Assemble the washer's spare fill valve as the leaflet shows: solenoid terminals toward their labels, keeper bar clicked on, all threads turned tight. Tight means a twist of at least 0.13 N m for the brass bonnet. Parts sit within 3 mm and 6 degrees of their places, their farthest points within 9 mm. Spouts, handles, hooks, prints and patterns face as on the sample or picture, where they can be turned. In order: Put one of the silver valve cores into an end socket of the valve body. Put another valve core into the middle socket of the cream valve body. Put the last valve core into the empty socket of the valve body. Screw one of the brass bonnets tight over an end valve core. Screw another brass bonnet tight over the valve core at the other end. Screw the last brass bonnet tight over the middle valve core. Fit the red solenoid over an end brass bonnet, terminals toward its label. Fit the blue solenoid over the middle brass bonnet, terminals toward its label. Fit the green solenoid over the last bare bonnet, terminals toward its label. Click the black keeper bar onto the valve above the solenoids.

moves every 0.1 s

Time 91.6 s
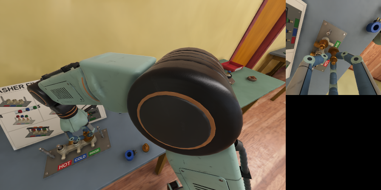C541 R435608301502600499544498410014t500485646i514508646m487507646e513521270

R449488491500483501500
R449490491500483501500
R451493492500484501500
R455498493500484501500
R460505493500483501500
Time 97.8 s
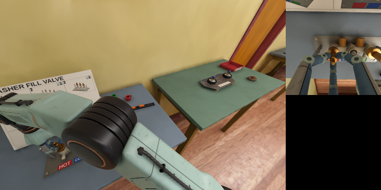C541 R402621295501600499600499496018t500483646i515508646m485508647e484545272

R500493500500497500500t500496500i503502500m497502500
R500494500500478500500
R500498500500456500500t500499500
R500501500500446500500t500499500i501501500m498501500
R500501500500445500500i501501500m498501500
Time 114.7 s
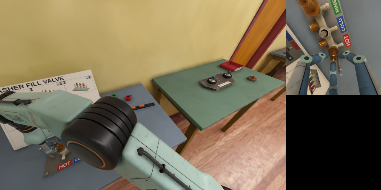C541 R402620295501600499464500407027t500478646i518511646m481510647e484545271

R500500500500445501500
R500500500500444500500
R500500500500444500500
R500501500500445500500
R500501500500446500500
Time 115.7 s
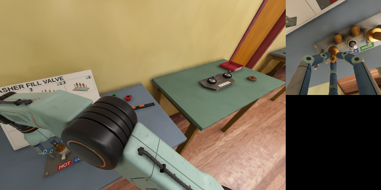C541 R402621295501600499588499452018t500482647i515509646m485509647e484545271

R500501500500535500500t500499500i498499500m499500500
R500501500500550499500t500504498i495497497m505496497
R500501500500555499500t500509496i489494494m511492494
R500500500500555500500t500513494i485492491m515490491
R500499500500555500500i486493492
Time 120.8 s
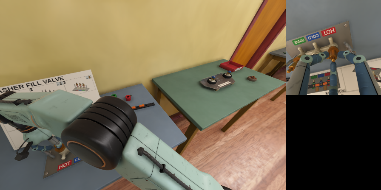C541 R402620295501600499403501525027t500478647i519511647m481511647e484545271

R500500500500445500500
R500500500500445500500
R500500500500444501500
R500500500500445501500
R500500500500445500500
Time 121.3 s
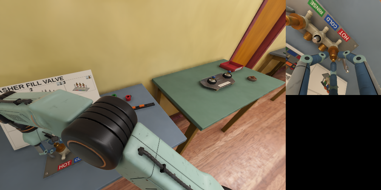C541 R402620295501600499430500429027t500478647i519511647m481511647e484544271

R500500500500445500500
R500500500500445500500
R500500500500445500500
R500500500500445500500
R500500500500445501500
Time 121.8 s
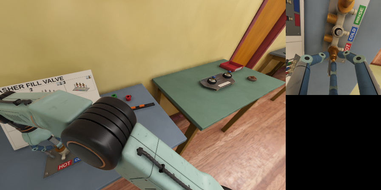C541 R402620295501600499527499404027t500478647i519511647m481511647e483545271

R500500500500446501500
R500501500500446500500
R500501500500448500500t500506500i496498500m504497500
R500502500500468501500
Rt500506500i496497500m504497500
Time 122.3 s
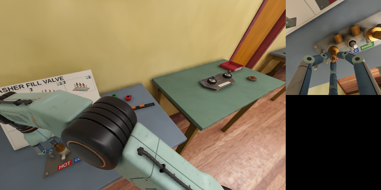C541 R402621295501600499588499452019t500483647i516509647m484509647e484545271

Rt500506500i496497500m505498500
R500501500500503500500t500501499i495497500m505498500
R500501500500518499500t500504498i497499498m503499498
R501501500500535499500t500508496i492495495m508495495
R500501500500543500500t500513494i486493492m512491492
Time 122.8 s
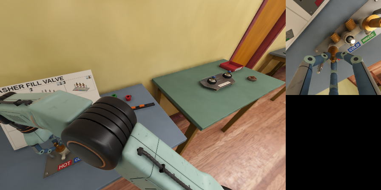C541 R402621295501600499566499425015t500484647i514506646m487510646e484545271

R500500500500544500500t500514493i485493491m513489491
R500500500500545500500i484495492
R500500499500545500500i483497492m510486492
R500499499500544499500i483499493m508484493
R500499499500545499500i482502493m507482493
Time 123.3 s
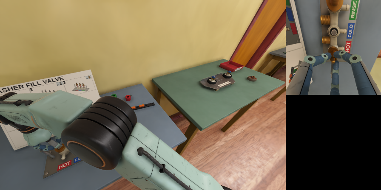C541 R402621295501600499488499401014t500485646i514501645m491514645e483545271

R499499500500545500500i483504494m506479493
R499499500500541500500
R499499500500526500500i483507494m506478492
R498501500500510500500
Rt501512494i487507496m505480493
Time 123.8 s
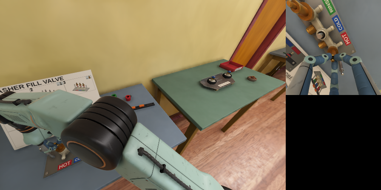C541 R402620295501600499443500418009t500487646i508507644m490509645e483544272

R499504501t501506498i497503500m501489497
R499504502500503500500t501505498i501500501m501492498
R499504501500518500500
R499505501500535500500i501498500
R500505501500543499500i500498500
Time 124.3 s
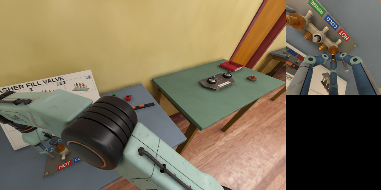C541 R402620295500600499418500443009t500487646i510507645m489507645e484544271

R500505500500544499500
R500505500500544499500i498499499m501495499
R500505500500545499500t500503499i497498498m503498499
R500505500499545500500
R500505500499544500500
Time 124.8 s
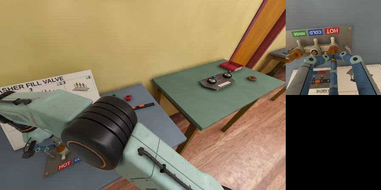C541 R402619295500600499403500523008t500490644i512504645m490508645e484544271

R500505500500544499500
R499505500500541499500
R499505500500526500500
R500505500500510500500
hold
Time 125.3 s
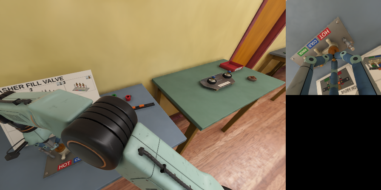C541 R402619295500600500425501566008t500490644i513504645m491508645e484544271

hold
Rt500501500
R499504500t500498501i497502500m499497500
R499503500t500492502i502505501m494500501
R499503500500496500500t500489502i505507502m490502502
R500502500500481500500t500489502i507507502m490503502
R500501500500464500500i506505502m492504502
R500500500500457500500t500498500i503502500m497502500
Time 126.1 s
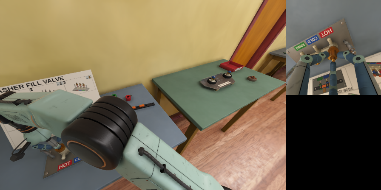C541 R402620295501600500409501543027t500478647i519511647m481510646e484544271

R500500500500455500500i501500500m500501500
R500500500500455500500m501500500
R500500500500455500500
R500500500500455500500
R500500500500455500500
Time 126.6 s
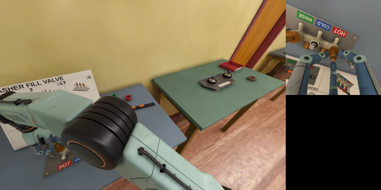C541 R402620295501600499408500460028t500478647i520511647m481511647e484544271

R500500500500455500500
R500501500500459500500t500494500i505503500m495503500
R500504500500474500500t500492500i506504500m493504500
R500507500
R500512500i503502500
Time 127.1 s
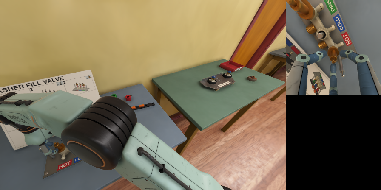C541 R402622295501600499445500417041t500471647i524514647m475514647e483545272

R500515500
R500515500
R500512500t500505500i495497500m505497500
R500509499
R500506499t500505500
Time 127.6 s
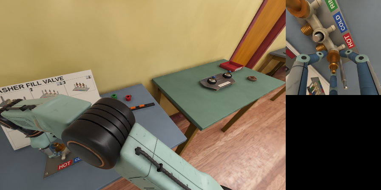C541 R402629295501600499444500417037t500473647i523513647m477513647e483546272

R500503500t500505500i495497500m505497500
Rt500501499i498499499m502499499
R500501500t500510496i487492494m514492494
Rt500519491i476485485m525485485
Rt500525487i469482479m532482479
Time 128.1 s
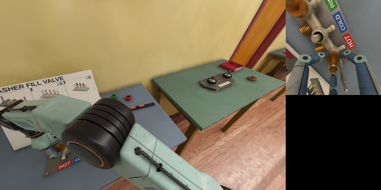C541 R402629295501600499444500417031t500476646i520512646m479512646e482546272

R500500500500501500500t500522489i472484482m528484482
R500500500500508500500t500517493i479487488m522487488
R500500500500517500500
R500500500500520500500i478488488
R500500500500521500500t500519491i474489485m523483485
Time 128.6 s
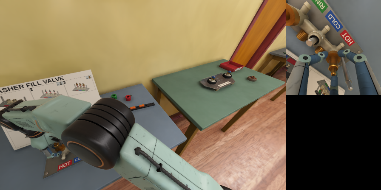C541 R402629295501600499426500432031t500476646i522508646m482515646e482546272

R501500500500521500500t500522489i470489483m524480483
R501500500500521500500t500525487i466489480m525476481
R500500500500521500500i467492481m525474480
R499499501500520500500t500524488i467495482m524471480
R499499501500513500500i467497482m522469480
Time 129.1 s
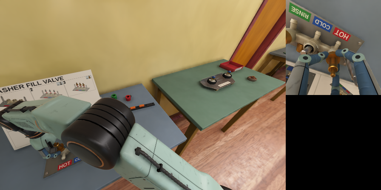C541 R402630295501600499407501463030t500477646i521502645m485520645e482546272

Ri466500482m520467480
Ri466501483m519465480
Ri466503483
Rt500519491i473500487m517472484
Rt500507498i491499497m507492497
R499498502t500499500i501500500m499500500
R500497502t500497500i502502500m497501500
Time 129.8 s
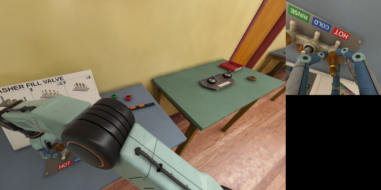C541 R402629295501600499406501465033t500475646i524502645m485521646e482546272

R500496501t500500499i499501500m499499500
R500490501t500499500i499502500m498500500
R499483500t500498500i499502499m498500500
R500476500t500499500i501502499
R500472500t500499500i502506500m496497500
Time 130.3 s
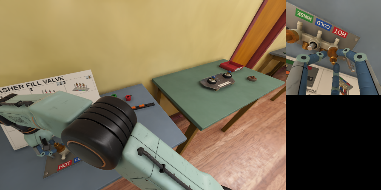C541 R402621295501600499406500465037t500473646i524505645m481521646e484545271

R500473500t500499501i502507502m495495501
R500478500i501507502m495495501
R500488500i500505501m497496500
Rt500499500m498498500
Ri500502500
hold
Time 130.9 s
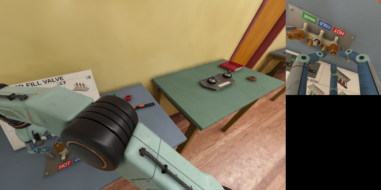C541 R402613295501600499406500465040t500471647i525514646m476515646e484544271

hold
hold
hold
R500501501
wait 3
R508500501500497500500t500503499i496498499m503498499
R518499504500493500500t500511496i487493495m513492495
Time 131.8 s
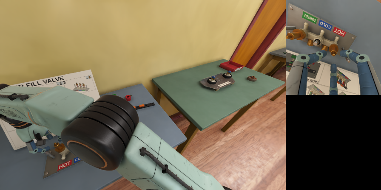C541 R403613296501600499407501464040t500472646i524514646m476515646e486542271

R528498506500490500500t500505498i494497498m505496498
R534498507500489500500t500511496i486492494m514491494
R541498509500488500500t500495503i506504503m494503503
R547498510500488499500
R550497509500488499500
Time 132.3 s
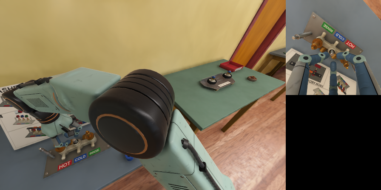C541 R423613300500600499416500445027t500477646i518511645m482510645e502529271

R551497508500488500500
R551498507500488499500
R551498507500488499500
R551498506500488499500
R551498504500488499500
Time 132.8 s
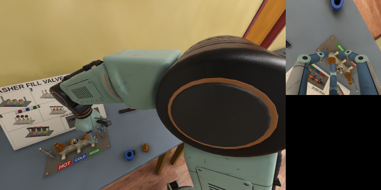C541 R451612304500600499431500427035t500474647i522513646m478513646e523517268

R550498502500488499500
R551498501500487499500
R551497498500488499500
R551497496500488499500
R550499494500488499500
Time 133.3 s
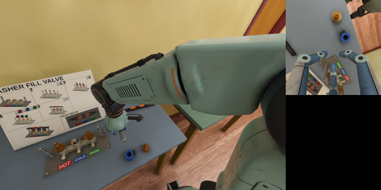C541 R479610304500600499450499413035t500474647i522513646m478513646e543510258

R549501493500488499500
R547506493500488499500
R543511494500488499500
R532517496500488499500
R521520497500488499500
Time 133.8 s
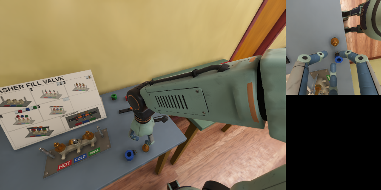C541 R503615301500600499471499404035t500474647i522513646m478513646e554509247

R510517498500490499500
R503511499500492499500
R501505500
R500502500500499500500
hold
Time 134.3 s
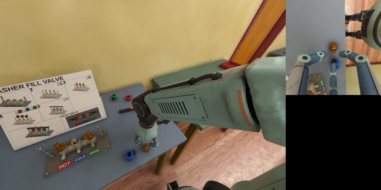C541 R506621300501600499483499401035t500474647i522513646m478513646e553509248

hold
R500506501
R500513501
R500519500
R500523499t500506500i496497500m504498500
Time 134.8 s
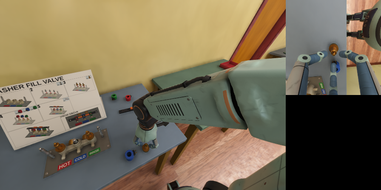C541 R506626300501600499483499401035t500474647i522513646m478513646e551509251

R500521500
R500516500t500506500m504498500
R501511500t500506500i496498500m504498500
R501507500t500506500i496498500m504498500
R500503500t500506500i496498500m504498500
